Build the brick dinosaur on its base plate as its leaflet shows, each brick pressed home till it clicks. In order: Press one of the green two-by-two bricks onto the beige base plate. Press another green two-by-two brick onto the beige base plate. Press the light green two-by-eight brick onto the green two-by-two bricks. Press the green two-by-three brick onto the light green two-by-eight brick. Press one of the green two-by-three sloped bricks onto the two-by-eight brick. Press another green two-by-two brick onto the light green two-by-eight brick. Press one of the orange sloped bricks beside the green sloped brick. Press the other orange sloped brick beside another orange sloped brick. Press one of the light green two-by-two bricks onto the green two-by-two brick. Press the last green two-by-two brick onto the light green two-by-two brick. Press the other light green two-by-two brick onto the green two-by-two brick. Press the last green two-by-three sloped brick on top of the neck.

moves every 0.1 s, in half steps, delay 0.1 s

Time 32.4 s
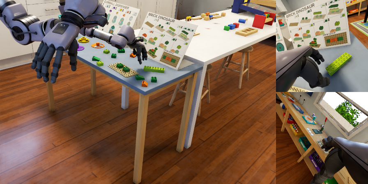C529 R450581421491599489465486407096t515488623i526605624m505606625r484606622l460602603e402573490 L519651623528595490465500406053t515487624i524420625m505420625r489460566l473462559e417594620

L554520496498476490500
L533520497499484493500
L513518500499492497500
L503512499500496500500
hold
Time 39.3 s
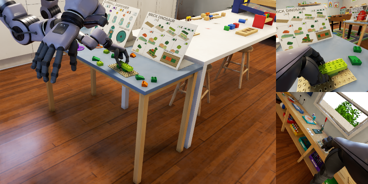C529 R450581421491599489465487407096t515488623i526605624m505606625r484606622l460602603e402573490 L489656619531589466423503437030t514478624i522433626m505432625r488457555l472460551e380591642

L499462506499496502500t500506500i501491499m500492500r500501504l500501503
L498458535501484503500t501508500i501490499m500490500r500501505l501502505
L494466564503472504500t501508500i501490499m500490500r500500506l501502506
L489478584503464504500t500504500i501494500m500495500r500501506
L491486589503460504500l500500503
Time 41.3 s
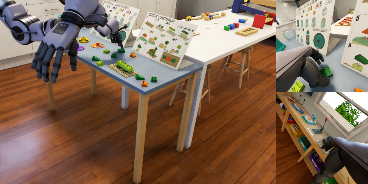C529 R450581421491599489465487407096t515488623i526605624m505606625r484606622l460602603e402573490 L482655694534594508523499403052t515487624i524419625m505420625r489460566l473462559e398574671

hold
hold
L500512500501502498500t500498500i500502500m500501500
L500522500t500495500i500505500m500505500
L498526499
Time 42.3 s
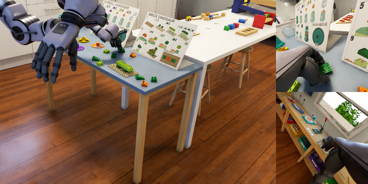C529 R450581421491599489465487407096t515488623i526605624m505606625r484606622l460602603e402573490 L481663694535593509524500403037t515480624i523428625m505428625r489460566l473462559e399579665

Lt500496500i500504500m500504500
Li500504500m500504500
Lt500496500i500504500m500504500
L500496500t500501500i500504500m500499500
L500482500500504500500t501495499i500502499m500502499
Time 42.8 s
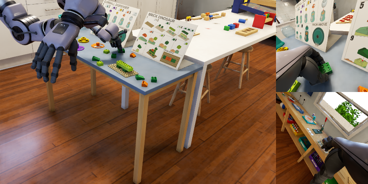C529 R450581421491599489465487407096t515488623i526605624m505606625r484606622l460602603e402573490 L481663694535593509524500403030t515477624i522433625m505433625r489460566l473462559e399580664

L501466494500510500500t501485497i500505499m500506498r500499498l500500498
L505452469500522500500t502475493i499509497m500511496r500500497
L507448441500532500500t502475492i499512497m500511496l500500497
L509456420500538500500t503476492i499514496m500513495r500500497
L510466413500538500500r500500497l500500498
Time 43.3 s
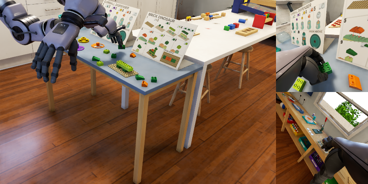C529 R450581421491599489465487407096t515488623i526605624m505606625r484606622l460602603e402573490 L482652685536593503506501400026t515474624i522433625m505433625r489460563l473462556e394574672

L510472409498538499500l500500498
L511476407498540499500r500500497l500500498
L511482407500538500500
L512486405500538500500r500499497l500499498
L513488403498540499500
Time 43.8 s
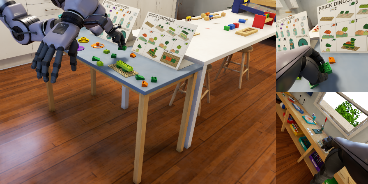C529 R450581421491599489465487407096t515488623i526605624m505606625r484606622l460602603e402573490 L485646660534593490471501404026t515474624i522433625m505433625r489460559l473462554e388576669

L511490407498540499500
L510492409498538499500r500499499l500499498
L512494405498538499500
L514498406498538499500
L514504406498538499500r500499499l500499500
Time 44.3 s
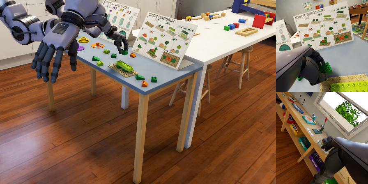C529 R450581421491599489465487407096t515488623i526605624m505606625r484606622l460602603e402573490 L488643635529593478439500421026t515474624i522433625m505433625r488458557l472461551e383585656

L511512416498536499500
L507518432500530500500
L504522462500518500500
L501524485
L500516500
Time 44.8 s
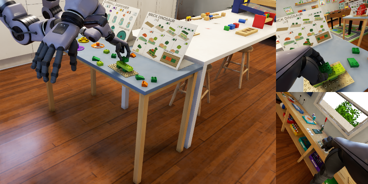C529 R450581421491599489465486407096t515488623i526605624m505606625r484606622l460602603e402573490 L489648617522593472421500438026t515474624i522433625m505433625r488457556l472460551e382592642

hold
L500502500
hold
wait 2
L500502500501502498500t502474492i499514496m500514495
L498504499t502474491
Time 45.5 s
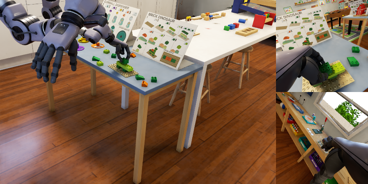C529 R450581421491599489465487407096t515488623i526605624m505606625r484606622l460602603e402573490 L490649617523593472421500439026t515474624i522433625m505433625r488457556l472460551e382592641

L496504498503500499500i499515496
L498504499t503473491
L500504500
L500504500
L500504500
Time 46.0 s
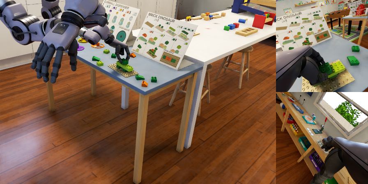C529 R450581421491599489465487407096t515488623i526605624m505606625r484606622l460602603e402573490 L489650617523593473421502439026t514474624i522434625m505433625r488457556l472460551e381592640

L500504500
L500506500
L500510500
L500514500
L498518499
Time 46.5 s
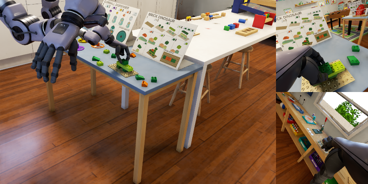C529 R450581421491599489465487407096t515488623i526605624m505606625r484606622l460602603e402573490 L489651617524593473421502439026t515474624i522434625m505434625r488457556l472460551e381592640

L498520499
L498520499
L498520499
L499500497500500500500
hold
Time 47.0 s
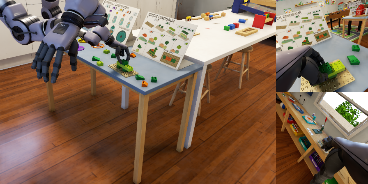C529 R450581421491599489465487407096t515488623i526605624m505606625r484606622l460602603e402573490 L489652617524593472421502439026t515475624i522434625m505434624r488457556l472460551e381592640

hold
L500502500
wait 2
Lt502484496i499508498m500507497
L500500500t500499500i500501500m500501500
Lt500501500i500499500m500499500
hold
L500500500t500500499i500499500m500499500
L500496500t500501500i500499500m500499500
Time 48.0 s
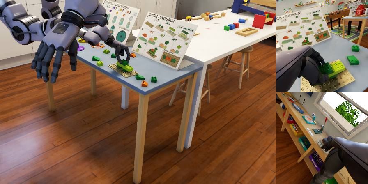C529 R450581421491599489465487407096t515488623i526605624m505606625r484606622l460602603e402573490 L489652617524593472421502439030t514477624i522432626m505432625r488457556l472460551e381593640

L500480500t500504500i500495500m500496500
L496466504500498500500t500508500i501491500m500492500r500502504l500502504
L475460519501486503500t501509500i501489500m500489500r500503506l500501504
L450466533503474504500r500502508l500501504
L434478543504468504500l500501504
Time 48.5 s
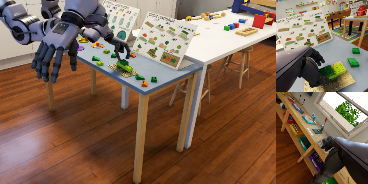C529 R450581421491599489465487407096t515488623i526605624m505606625r484606622l460602603e402573490 L488646619524593474423502436045t514484624i523424626m505425625r488459559l473461554e380591642

L429492547504466504500t500501500r500500504l500501504
L428500549504464506500l500501503
L425504552504464506500
L426508550504464506500r500500501
L427512551504464506500l500500501
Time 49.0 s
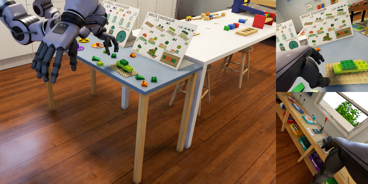C529 R450581421491599489465487407096t515488623i526605624m505606625r484606622l460602603e402573490 L469643632527595485447501415052t515487624i523420626m505420625r489460565l473462559e367586647

L430516550501466507500
L430518550501466507500
L430524550501464507500
L435530545501466507500
L444538539502468505500
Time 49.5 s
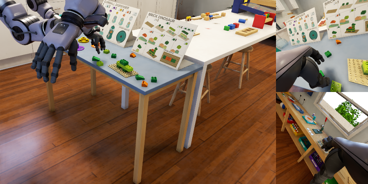C529 R450581421491599489465487407096t515488623i526605624m505606625r484606622l460602603e402573490 L450647645525597494477500403052t515487624i523420626m505420625r489460566l473462560e358580651

L459540528502474505500
L477536515500482504500
L490526506499490502500
hold
L500504500
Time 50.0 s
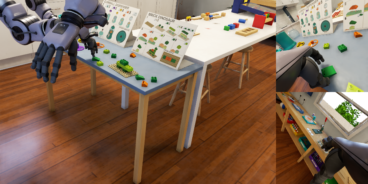C529 R450581421491599489465487407096t515488623i526605624m505606625r484606622l460602603e402573490 L440656652522598499497500400052t515487624i523420626m505420625r489460566l473462560e357580650

hold
hold
L500510500t500498500i500502499m500502500
L501522498502498501500t500495500i500505499m500505500
L501526498i500505500
L501524498t500495500i500504500m500505500
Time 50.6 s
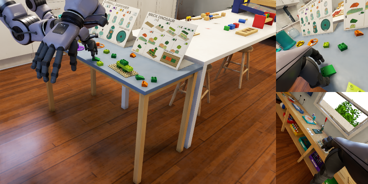C529 R450581421491599489465487407096t515488623i526605624m505606625r484606622l460602603e402573490 L440659652521598500498500400049t515486624i523422625m505422625r489460566l473462560e358581649

L499518502t500496500i500504500m500505500
L499510502t500496500i500504500m500505500
L500504500t500496500i500504500m500505500
Li500504500m500505500
Lt500497500i500504500m500505500
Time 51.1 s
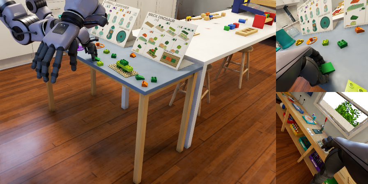C529 R450581421491599489465487407096t515488623i526605624m505606625r484606622l460602603e402573490 L440663652521598500498501400035t515479624i523429625m505430625r489460566l473462560e359582647

Lt500497500i500504500m500505500
Lt500499500i500504500m500502500
L501496498t500501500i500504500m500499500
L504482497500504500500t500495499i500501500m500503499
L507466495500510500500t501483496i500506498m500508497r500500498l500500498
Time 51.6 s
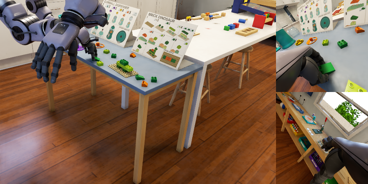C529 R450581421491599489465487407096t515488623i526605624m505606625r484606622l460602603e402573490 L440663652521598500498501400030t515478624i522434625m505433626r489460566l473462560e359582647

L528450480500520500500t502472492i499511497m500513495r500500497
L551438461500528500500t503470490i499513495m500514494l500500497
L569444447500532500500i499514496m500515494r500500497
L576456442498534499500m500516494r500500497l500500498
L577464440498534499500l500500498
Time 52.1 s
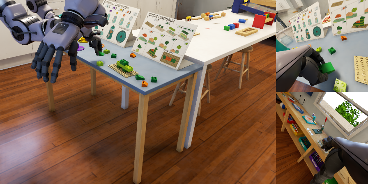C529 R450581421491599489465487407096t515488623i526605624m505606625r484606622l460602603e402573490 L450650645521598496478501402026t515475624i522434625m505434625r489460563l473462557e360583648

L581470438501534498500r500500497l500500498
L581476438501534498500
L582480436500534500500i499515495r500499497l500499498
L583484437498534499500
L583490437498534499500
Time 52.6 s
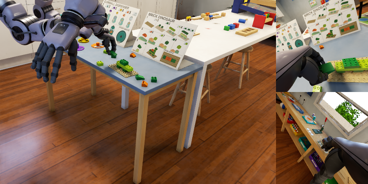C529 R450581421491599489465486407096t515488623i526605624m505606625r484606622l460602603e402573490 L471642628519598490449501414026t515475624i522434625m505434626r489460559l473462554e372591638

L583498437500534500500r500499498l500499498
L582506436501534498500
L569520447499530497500
L551534461498526499500r500499499l500499499
L526536480498516499500
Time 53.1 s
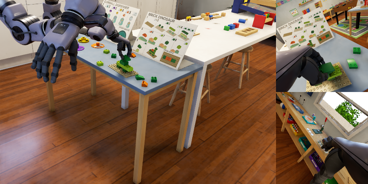C529 R450581421491599489465486407096t515488623i526605624m505606625r484606622l460602603e402573490 L493643611515598485425501434026t515475624i522434625m505435625r488458556l472461552e388597627

L508530493
L497518501
L499508502500500500500
L500504500
hold
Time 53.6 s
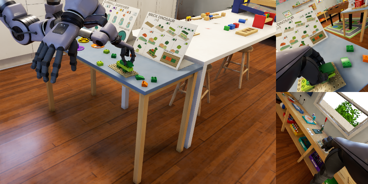C529 R450581421491599489465487407096t515488623i526605624m505606625r484606622l460602603e402573490 L496649608514598483421501439026t515475624i522434625m505435625r488457555l472460551e391597625

hold
hold
L498500504501502498500t504469489i499516495m500517492
L496502504502504496500t504468488
L495504506
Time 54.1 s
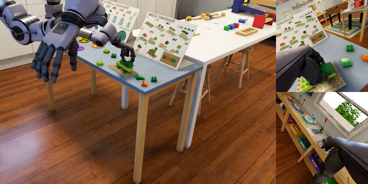C529 R450581421491599489465487407096t515488623i526605624m505606625r484606622l460602603e402573490 L496650608515598483420502440026t515475624i522434625m505435625r488457555l472460551e391597625

L496504503501502498500
L500504500
L500504500
L500504500
L500504500
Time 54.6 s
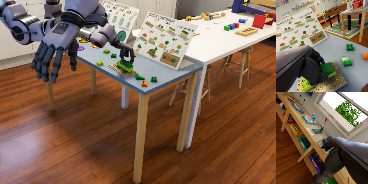C529 R450581421491599489465487407096t515488623i526605624m505606625r484606622l460602603e402573490 L495651609516597484419503441026t515475624i522434625m505435625r488457555l472460551e390597626

L500506500
L500510500
L500514500
L500518500
L498520499
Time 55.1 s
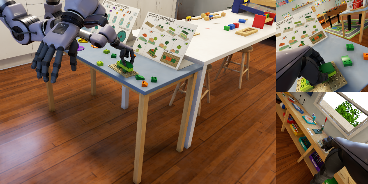C529 R450581421491599489465487407096t515488623i526605624m505606625r484606622l460602603e402573490 L496652609516597484419503441026t515475624i522435625m505435625r488457555l472460551e390597626

L498522499
L498522499
L498500499500500500500
hold
hold
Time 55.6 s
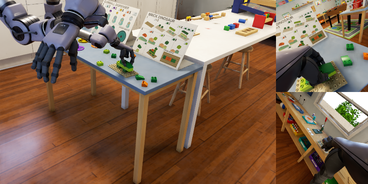C529 R450581421491599489465487407096t515488623i526605624m505606625r484606622l460602603e402573490 L496652609516597483419503441026t515476624i522435625m505435625r488457555l472460551e390597626

hold
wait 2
L498502499499500502500t503470490i499514495m500515494
Lt501486497i499506498m500507498
L500500500t500501500i500500501m500501500
Li500499500m500499500
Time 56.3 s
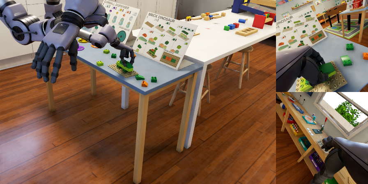C529 R450581421491599489465487407096t515488623i526605624m505606625r484606622l460602603e402573490 L496652609516597483419503441026t515476624i522435625m505435625r488457555l472460551e390597626

hold
L498496499t500500499i500499499m500499499
L498480499t500501500i500498500m500498500
L504466497500502500500t500505500i501494500m500493500r500501502l500501501
L530462486498512499500t500508500i501491500m500490500r500501505l500501504
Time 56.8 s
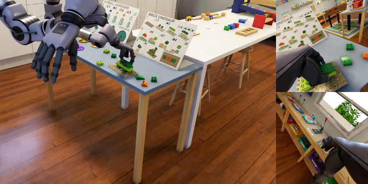C529 R450581421491599489465487407096t515488623i526605624m505606625r484606622l460602603e402573490 L495650609515597483419503441031t515478624i522432625m505433625r488457555l472460551e390597626

L557468471495526497500t500509500i501489500m500489500r500502508l501503506
L577480458493534496500t500505500r500502506l501502506
L581496456492534498500r500501505l500501504
L582506454491534500500r500500503l500500503
L581512456491534500500
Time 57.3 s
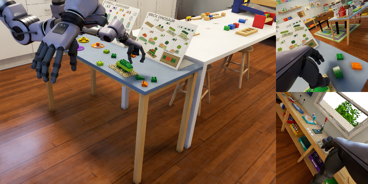C529 R450581421491599489465487407096t515488623i526605624m505606625r484606622l460602603e402573490 L510644600512596476408502460052t515487624i523420625m505420625r489460563l473463558e402597625

L581520456492534498500
L577530458492534498500r500500501
L563538464491530500500
L549542473493526501500
L530538486496518500500
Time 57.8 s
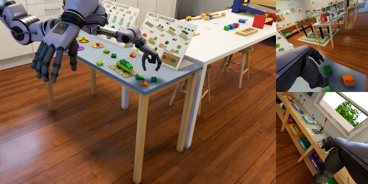C529 R450581421491599489465486407096t515488623i526605624m505606625r484606622l460602603e402573490 L530651589503594466400500490052t515487624i523420625m505420625r489460566l473463560e424592618

L512528495498510499500
L499516502
hold
hold
hold
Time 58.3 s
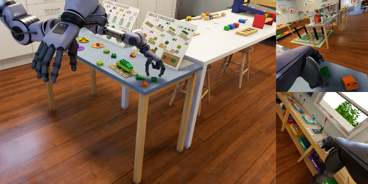C529 R450581421491599489465487407096t515488623i526605624m505606625r484606622l460602603e402573490 L533656587500593464400500499052t515487624i523420625m505420625r489460566l473463560e431589616

L501512498t500498500i500502500m500502500
L503524499498500499500t500495500i500505500m500505500
L503528499
L502524501t500495500i500505500m500505500
L500518500t500496500i500505500m500505500
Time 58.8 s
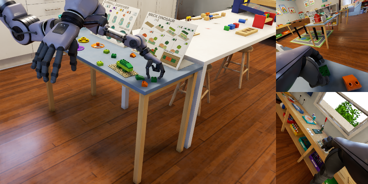C529 R450581421491599489465487407096t515488623i526605624m505606625r484606622l460602603e402573490 L534661587500593463400500499044t515483624i523424625m505425625r489460566l473463560e433589614

L501510498m500505500
L500506500t500497500i500504500m500505500
Lt500497500i500504500m500505500
Lt500497500i500504500m500505500
Lt500497500i500504500m500505500
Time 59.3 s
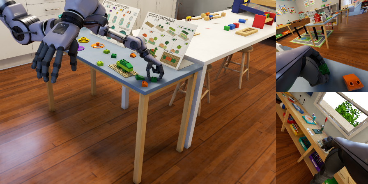C529 R450581421491599489465487407096t515488623i526605624m505606625r484606622l460602603e402573490 L534663587501593463400500499032t515478624i522431625m505432625r489460566l473463560e435588613

Lt500497500i500504500m500505500
L498498499t500501500i500504500m500499500
L496484500t500499500i500501500m500501500
L491466504500496500500t501489498i500504499m500505498r500500499l500500499
L477448520500486500500t502479495i499507497m500510496r500500497l500500497
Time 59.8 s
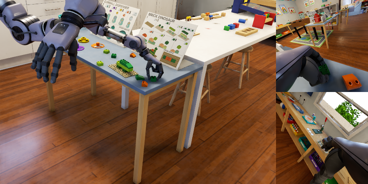C529 R450581421491599489465487407096t515488623i526605624m505606625r484606622l460602603e402573490 L533661587500593463400500499030t515479624i522434625m505434625r489460566l473463560e433588614

L456436534500478500500i499508497
L439440545500476500500t502479494i499510497m500510496r500500497
L429446552500476500500t502477494i499511497m500511496r500500497l500500498
L425454556497476501500t502476493l500500498
L425464556497476501500r500500497l500500498
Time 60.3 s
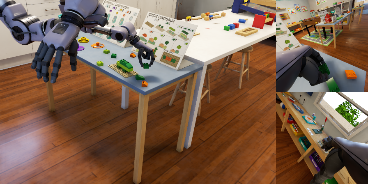C529 R450581421491599489465487407096t515488623i526605624m505606625r484606622l460602603e402573489 L520645597508593464402501479026t515476624i522434625m505435625r489460562l473462556e414594627

L421470559500474500500i499512497m500512495r500499497l500500498
L421476559500476500500
L418482560500476500500r500499497l500499498
L418488561500476500500
L418502561500476500500
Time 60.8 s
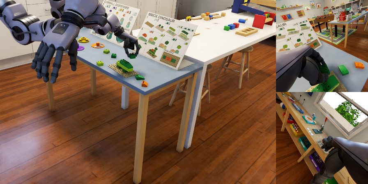C529 R450581421491599489465487407096t515488623i526605624m505606625r484606622l460602603e402573489 L499638613517593467410501457026t515476624i522434625m505435625r488459557l473462553e393591645

L422518557498476499500r500499499l500499499
L440536544498478499500
L459550528499482502500
L479546514499488502500t501480494i499510497m500510496l500499499
L495532506t501484496i499508498m500508497
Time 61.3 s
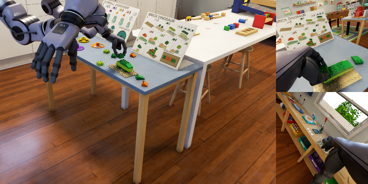C529 R450581421491599489465487407096t515488623i526605624m505606625r484606622l460602603e402573490 L483646625523593470420500441026t515476624i522434625m505435625r488458556l472461552e378585654

L499518502
Lr500499500
L500502500
hold
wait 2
L502500496501502498500
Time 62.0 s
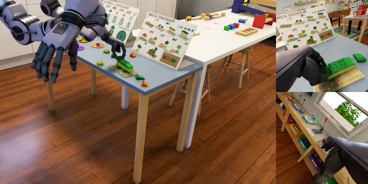C529 R450581421491599489465487407096t515488623i526605624m505606625r484606622l460602603e402573490 L483649625523593470420500440027t515476624i522434625m505435625r488457556l472460551e377586652

L503502495500504496500
L503502495
L501504498
L501504498
L500506500
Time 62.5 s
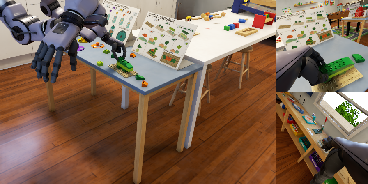C529 R450581421491599489465487407096t515488623i526605624m505606625r484606622l460602603e402573490 L484650625524592470419502441027t515476624i522434625m505435625r488457556l472460551e377586651

L500504500
L500504500
L500506500
L500510500
L500514500t502482495i499509497
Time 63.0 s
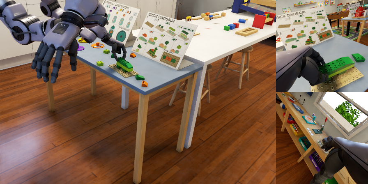C529 R450581421491599489465487407096t515488623i526605624m505606625r484606622l460602603e402573490 L484651624524592470419502441027t515476624i522434625m505435625r488457556l472460551e377587651

L498516499t502480495i499510497m500509497
L498516499t502477493i499511496m500510496
L498516499t503476493m500511496
L499500497500500500500
Lt502476493
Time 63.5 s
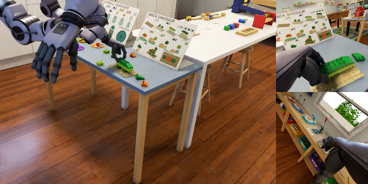C529 R450581421491599489465487407096t515488623i526605624m505606625r484606622l460602603e402573490 L484652624524592469419502441026t515476624i522435625m505435624r488457556l472460551e377587650

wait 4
Lt502478494i499510497
L500500500t501490498i500505499m500505498
Lt500501500i500499500m500500501
Lm500499500
L500500500i500499500
L500496500t500501500m500499499
L500480500i500498500m500498500
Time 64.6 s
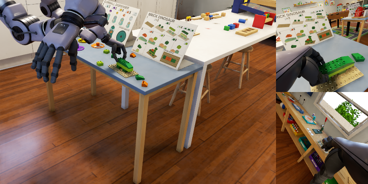C529 R450581421491599489465487407096t515488623i526605624m505606625r484606622l460602603e402573490 L484652624524592469419502441030t515478624i522433625m505433625r488457556l472460551e377587650

L502466505t500505500i501494500m500493500r500501501l500501501
L511460532501492503500t500508500i501490500m500489500r500501505l500501504
L521464560504484504500t500508500i501489500m500489500r500501505
L529476580506482505500r500501505l500501505
L530492587504480504500t500502500r500501505l500501504
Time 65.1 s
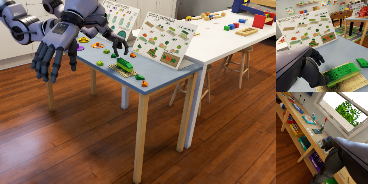C529 R450581421491599489465487407096t515488623i526605624m505606625r484606622l460602603e402573490 L486644631525593472423502437047t515485624i523423625m505423625r488458560l473461554e380583659

L530502591504480504500r500501504l500501504
L533506590505480507500r500501503
L532512588505480507500r500501502
L532516588505480507500
L528524586505480507500
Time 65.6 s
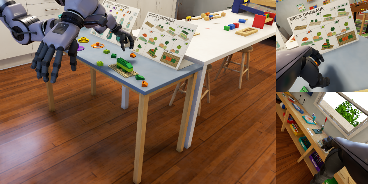C529 R450581421491599489465487407096t515488623i526605624m505606625r484606622l460602603e402573490 L495644655524595480435500424052t515487624i524420625m505420625r489460565l473462559e393573672

L529530584504480504500
L524538568504482504500
L518544554504484506500
L511538528503490504500
L504528511502494501500
